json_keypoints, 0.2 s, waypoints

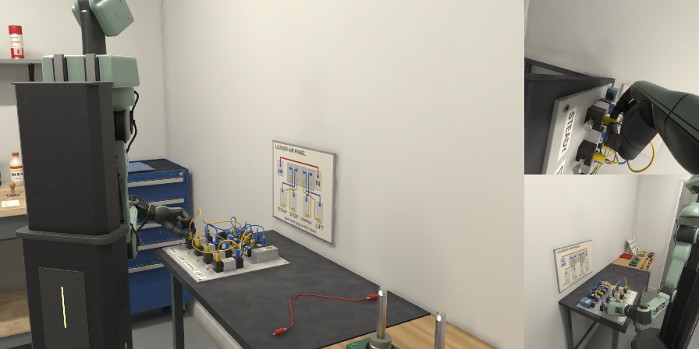R 548 -40 54, -25 -86 -44, 96 -29 2, 0, tips 21 44 128, 24 70 131, 8 55 76, -14 52 68. Base. Camera -1187 -768 651, 95 24 -19, 25 -97 0
{"arm": {"points": [578.4, 63.4, 106.5, 538.2, -37.3, 54.0, 557.4, -43.1, 54.4], "thumb": [21.2, 44.0, 127.9], "index": [24.2, 69.6, 131.0], "middle": [8.2, 54.6, 75.9], "ring": [-13.5, 51.8, 67.6]}, "base": [0.0, 0.0, 0.000]}

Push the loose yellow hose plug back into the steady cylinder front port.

{"arm": {"points": [578.3, 63.5, 105.0, 534.2, -36.2, 52.9, 560.7, -44.3, 53.4], "thumb": [20.8, 36.1, 129.1], "index": [23.0, 77.4, 131.3], "middle": [8.2, 53.6, 77.9], "ring": [-13.5, 50.8, 69.6]}, "base": [0.2, 0.0, 0.000]}
